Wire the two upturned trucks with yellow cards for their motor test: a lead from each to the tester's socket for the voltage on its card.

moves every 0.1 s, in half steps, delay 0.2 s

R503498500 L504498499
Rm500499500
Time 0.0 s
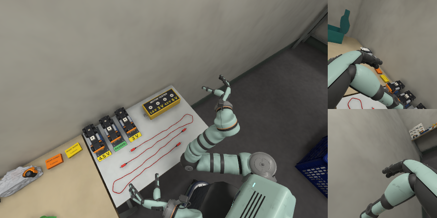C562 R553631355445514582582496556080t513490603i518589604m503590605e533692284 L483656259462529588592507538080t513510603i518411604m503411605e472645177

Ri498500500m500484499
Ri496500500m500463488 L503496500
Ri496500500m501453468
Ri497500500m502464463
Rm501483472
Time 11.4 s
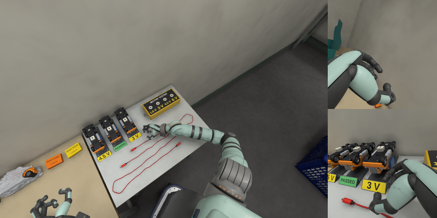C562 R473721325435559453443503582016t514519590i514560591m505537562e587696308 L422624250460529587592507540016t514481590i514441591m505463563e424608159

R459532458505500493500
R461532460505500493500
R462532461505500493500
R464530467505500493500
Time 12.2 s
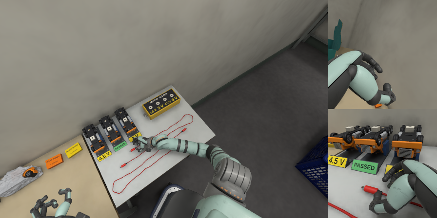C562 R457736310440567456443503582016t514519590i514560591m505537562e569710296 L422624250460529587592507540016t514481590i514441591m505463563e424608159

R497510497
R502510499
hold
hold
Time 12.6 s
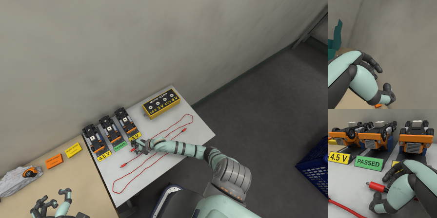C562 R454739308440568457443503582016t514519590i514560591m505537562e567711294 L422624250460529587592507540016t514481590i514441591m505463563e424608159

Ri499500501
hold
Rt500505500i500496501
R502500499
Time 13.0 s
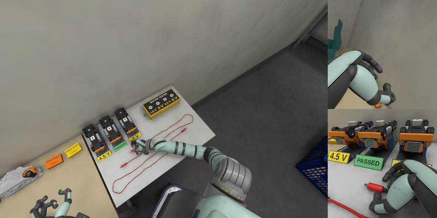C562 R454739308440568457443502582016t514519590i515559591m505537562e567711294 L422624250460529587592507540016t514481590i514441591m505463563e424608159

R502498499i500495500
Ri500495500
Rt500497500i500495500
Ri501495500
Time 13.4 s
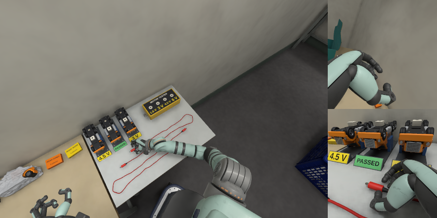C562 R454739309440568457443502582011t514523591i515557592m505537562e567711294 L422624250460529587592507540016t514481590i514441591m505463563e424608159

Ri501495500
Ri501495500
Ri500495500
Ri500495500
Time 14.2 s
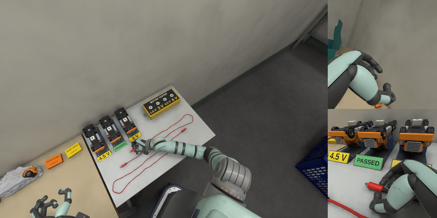C562 R454739309440568457443503582008t514521591i516546592m505536562e567711294 L422624250460529587592507540016t514481590i514441591m505463563e424608159

R502494499t501515494i501490492
R502484499t501514494i501488492
R502470499t502517492i503485490m500500497
R502452499t502519489i503482486
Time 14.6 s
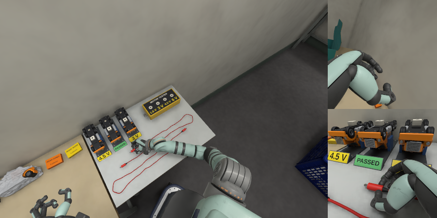C562 R454739308441568457443503582004t514524590i517544591m505537560e567711294 L422624250460529587592507540016t514481590i514441591m505463563e424608159

R502452499t502516492i503484489
R500474497t502513494i503486491m500500497
hold
Ri503485490
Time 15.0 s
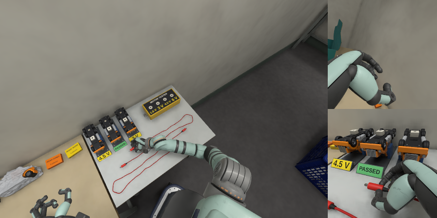C562 R454731308441568457443503582003t514526591i516545592m505537558e567711295 L422624250460529587592507540016t514481590i514441591m505463563e424608159

R502496499t502514493m500500498
hold
hold
R503478500506498498500m500501498
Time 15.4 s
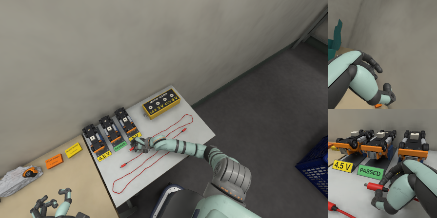C562 R454730308441568457443503582003t514526591i516545593m506537555e567710295 L422624250460529587592507540016t514481590i514441591m505463563e424608159

R503454503512496492500
R505428509518492487500
R510406515524488485500
R515400524528488484500t502516491i504483488
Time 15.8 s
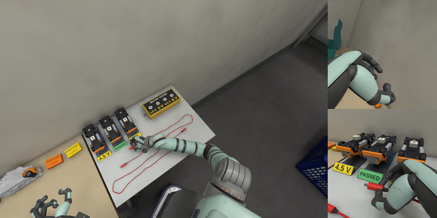C562 R455724309444573460441500581003t514526591i516545593m506538553e566710297 L422624250460529587592507540016t514481590i514441591m505463563e424608159

R520404533530488483500t502519489i504481485
R525410542530486483500t503521487i505479483
R530418548530486483500t504523485i506478480
R534426555530486483500t504525483i506476478
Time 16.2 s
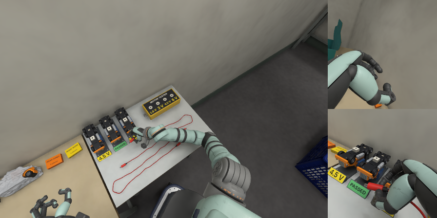C562 R459703316458586473434491574003t514526591i516545593m506538553e562700311 L422624250460529587592507540016t514481590i514441591m505463563e424608159

R538434560530486480500
R540442566529488481500t502521487i505479482m500500499
R544450570530488483500t502517490i504482486m500500498
R545462572530488483500t502514492i504484488m500500499
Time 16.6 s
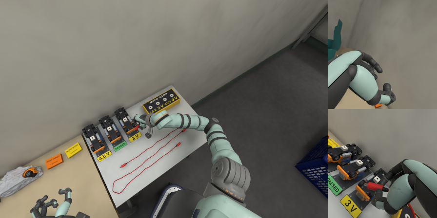C562 R467688330473596490424485564003t515526591i516545593m506538553e563685325 L422624250460529587592507540016t514481590i514441591m505463563e424608159

R546470576530488483500t502517490i504482486
R546478576530486483500t503519488i505480483m500500501e528472508
R547486578531486481500t503522486i506478481e525482502
R546498576531488481500t503524484i506476478
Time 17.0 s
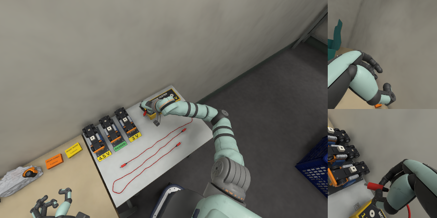C562 R477681348486598511416482552003t514526591i515545593m506538551e570673331 L422624250460529587592507540016t514481590i514441591m505463563e424608159

R545506575531488481500t504526482i507475476
R544514573531488481500
R543524569530488483500
R540534566530488483500
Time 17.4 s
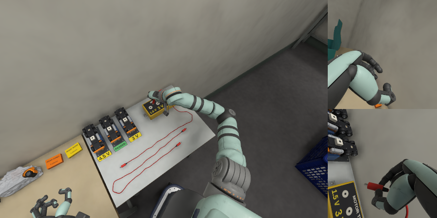C562 R488682366497595532409484539003t514526591i515545593m506538552e577669331 L422624250460529587592507540016t514481590i514441591m505463563e424608159

R536544561531488481500
R531556555531488481500
R529564549530488483500
R524570540525490486500
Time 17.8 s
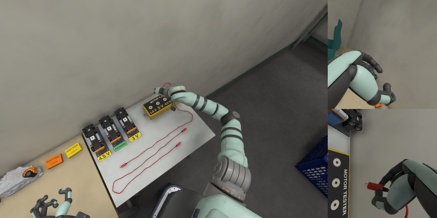C562 R497691382505585553404489527003t514526591i515545593m506538552e583671328 L422624250460529587592507540016t514481590i514441591m505463563e424608159

R517570530519492489500
R511564519512496492500
R506552513506498498500e490532485
R504534507t503524483i506476477
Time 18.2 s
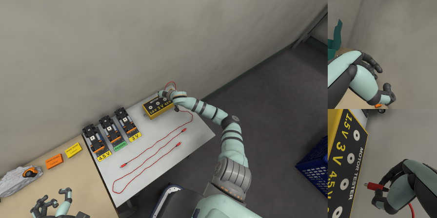C562 R501706391509574567402496519003t514526591i515545593m506538552e585677325 L422624250460529587592507540016t514481590i514441591m505463563e424608159

R501522502t503521487i506478481
R502510499t502516490i505481485m500500499
Rt501513493i503485489
hold
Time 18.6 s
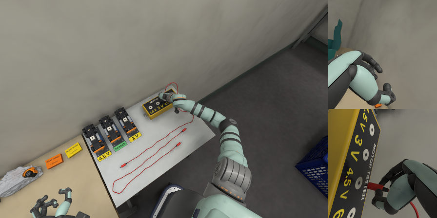C562 R502714394509573568402496518003t514526591i515545593m506538552e583681323 L422624250460529587592507540016t514481590i514441591m505463563e424608159

Rm500500501
hold
hold
R499494496
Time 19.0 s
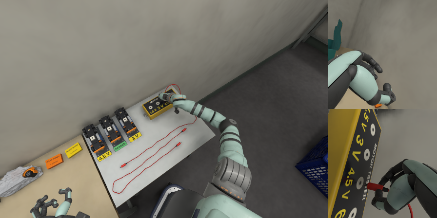C562 R502715394509573568402496518003t514526591i516545593m506538552e583682322 L422624250460529587592507540016t514481590i514441591m505463563e424608159

R496494495
hold
hold
hold
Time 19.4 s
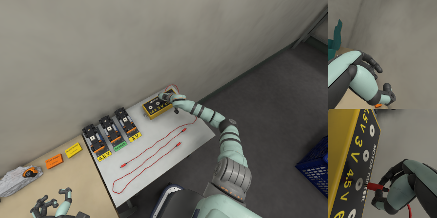C562 R501714393509573568402496518003t514526591i516545593m506538552e583682322 L422624250460529587592507540016t514481590i514441591m505463563e424608159

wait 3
R503500495503500503500
R508506494507500505500
R506506495
R502506496
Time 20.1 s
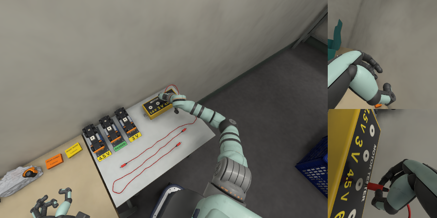C562 R502715393508572569402495518003t514526591i516545593m506538552e583682322 L422624250460529587592507540016t514481590i514441591m505463563e424608159

R500506497
R499506498
hold
Rt503516492i504483487
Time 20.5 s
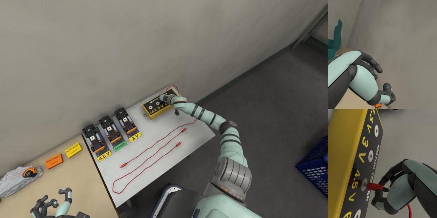C562 R502717393508571570402493518003t514526591i516545593m506538552e584684320 L422624250460529587592507540016t514481590i514441591m505463563e424608159

Rt503518490i504481485
Rt504521487i505479482
Rt504523486i506477480
Rt505526482i507475476
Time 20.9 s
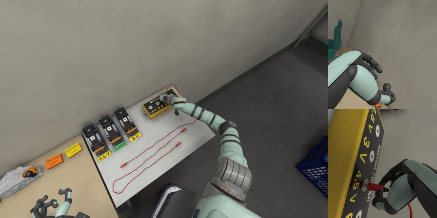C562 R502717393508571570402493518003t514526591i516545593m506538552e584685320 L422624250460529587592507540016t514481590i514441591m505463563e424608159

R503504497
R504510499
R504516499
R504518499
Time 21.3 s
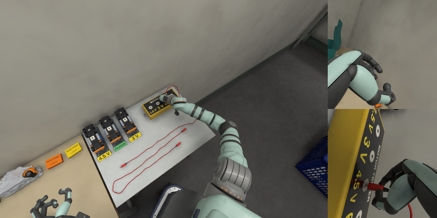C562 R502718393508571570402493518003t514526591i515545593m506538552e584685320 L422624250460529587592507540016t514481590i514441591m505463563e424608159

R504516499
hold
R504510499
hold
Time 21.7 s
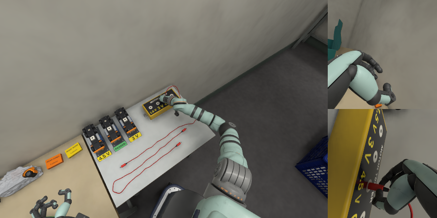C562 R502719393507571570402493518002t514527591i515546593m506538552e583686320 L422624249460529587592507540016t514481590i514441591m505463563e424608159

R504508499
R502500499
R500492497
hold
R500492497t505524483i507475476
Rt504520487i506478481m500500499
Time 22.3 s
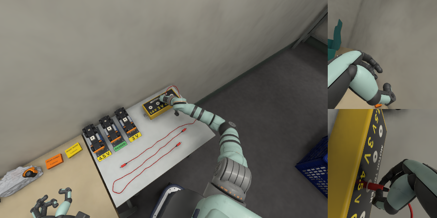C562 R502719393508571570402493518002t514527591i515545593m506538552e584685320 L422624250460529587592507540016t514481590i514441591m505463563e424609159

Rt503516491i505481485
Rt502516490
Rt502519488i505479482
Rt502516491i504483487
Rt500506497i501493496
Rt500499500i500501500
Rt500499500
Rt500498500i500502500
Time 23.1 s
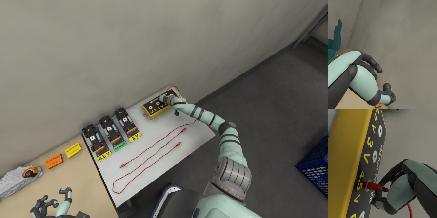C562 R502719393508571570402493518004t515525591i515546594m506538551e584685320 L422624250460529587592507540016t514481590i514441591m505463563e424608159

Rt500498499i500502499
Rt500495499i499507499m500499502
Rt499491499i499512498m500499505
Rt499494500i499511499
Rt499499500m500500505
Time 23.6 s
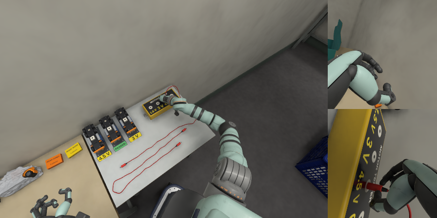C562 R502719393508571570402493518011t515521591i515551593m506538552e584685320 L422624250460529587592507540016t514481590i514441591m505463563e424608159

Ri500502500m500500505
Rt500502500m500500505
Rm500500504
Rt500501500
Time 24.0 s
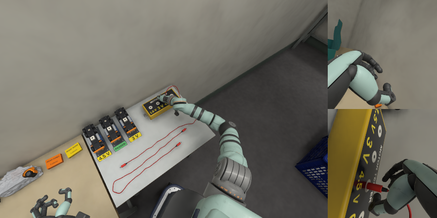C562 R502719393508571570402493518018t514518591i514560592m506537559e584685320 L422624250460529587592507540016t514481590i514441591m505463563e424608159

hold
R500494494
R497488481498500501500
R493480467495502504500
R486474449490504506500
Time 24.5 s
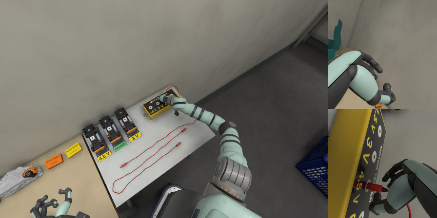C562 R502718392508571570402493518017t514519591i514560592m506537562e584685320 L422624250460529587592507540016t514481590i514441591m505463563e424608159

R480472433482506510500
R477476430478510514500
R476480434473510515500
R473484434472510516500
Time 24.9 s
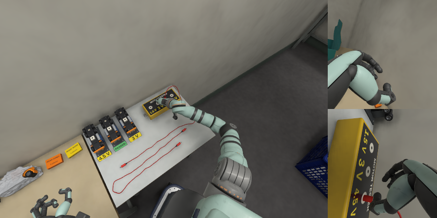C562 R499714382506577564403490521017t514519591i514560592m506537562e585687318 L422624250460529587592507540016t514481590i514441591m505463563e424608159

R470488431470512517500
R468488428470512517500
R465490425470510517500
R464492423472510516500
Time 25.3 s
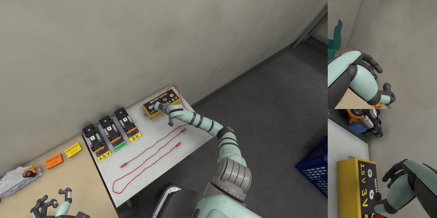C562 R493712366500589545407484533017t514519591i514560592m506537562e582692315 L422624250460529587592507540016t514481590i514441591m505463563e424608159

R464494423472510516500
R463498422470510517500
R461502420470510517500e462538464
R461502423470510517500
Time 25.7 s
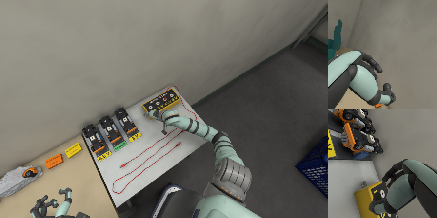C562 R484711349491596525412480544017t514519591i514560592m506537562e576698311 L422624250460529587592507540016t514481590i514441591m505463563e424608159

R461504423470512517500
R461506423473512518500
R462508424473510518500
R463510429470510517500
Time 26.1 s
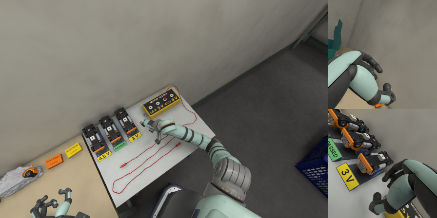C562 R475712331479598504420481556017t514519591i514560592m506537562e568707302 L422624250460529587592507540016t514481590i514441591m505463563e424608159

R466514432470510517500
R467516436472510516500
R467516439470510517500
R469518445470512517500
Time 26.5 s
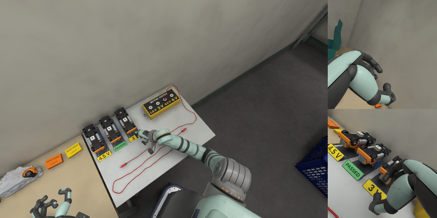C562 R466715314466593485427484567017t514519591i514560592m506537562e562713291 L422624250460529587592507540016t514481590i514441591m505463563e424608159

R473520449473512518500e498512457
R477522454473510518500e509506479
R479524460470510517500e512502490
R481526469472510516500e515500493
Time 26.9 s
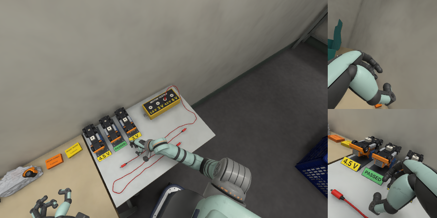C562 R458719301452582469435491576017t514519591i514560592m506537562e560717279 L422624250460529587592507540016t514481590i514441591m505463563e424608159

R484526475476510515500e513500497
R490524482482506513500e511500501
R495518488488504508500e508500504
R498506494
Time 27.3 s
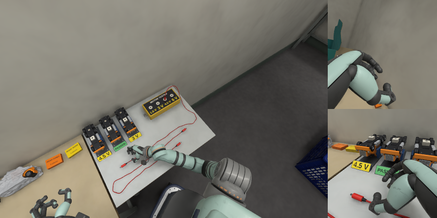C562 R453725294440568457442500581017t514519591i514560592m506537562e563717277 L422624250460529587592507540016t514481590i514441591m505463563e424608159

R500500497498500501500
hold
hold
hold
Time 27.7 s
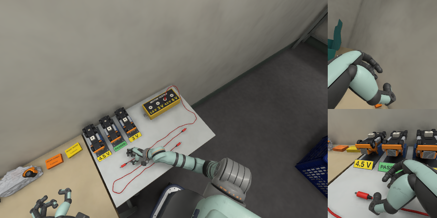C562 R452728292437563455443503582017t514519591i514560592m506537562e564717277 L422624250460529587592507540016t514481590i514441591m505463563e424609159

hold
R501498502
hold
hold
R503496500
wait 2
R484514487502500496500e482500497
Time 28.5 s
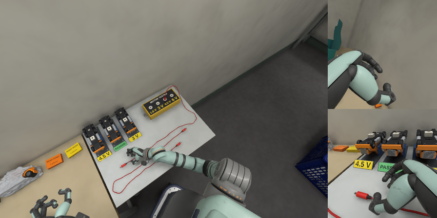C562 R452728292437563454443503582017t514519591i514560592m506537562e564717278 L422624250460529587592507540016t514481590i514441591m505463563e424609159

R468528475505502493500e470500502
R467530473505502493500e469500500
R472526476503500495500e471500503
R479520481e479498510
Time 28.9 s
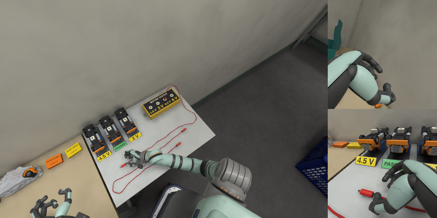C562 R447732289439566456444503583017t514519591i514560592m506537562e561717278 L422624250460529587592507540016t514481590i514441591m505463563e424608159

R484516487502500499500t500503500i500497500e485498507
R494516492t500505500i500494500
R499512496
R502506499i501494500
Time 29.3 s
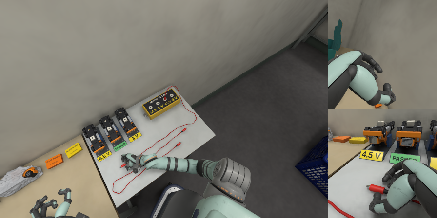C562 R443738286440568457444503583015t514520591i514558592m506537562e556717279 L422624250460529587592507540016t514481590i514441591m505463563e424608159

Ri501494500
Rt500498500i501494500
Rt500497500i501494500
Ri501494500
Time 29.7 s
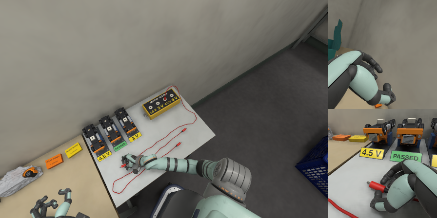C562 R443739285440568457444503583008t514523591i515551592m506537562e556717278 L422624249460529587592507540016t514481590i514441591m505463563e424608159

Ri500494499
Rt500504499i500496498
Rt501512496i502491494m500500498
Rt502518492i503487490m500500497
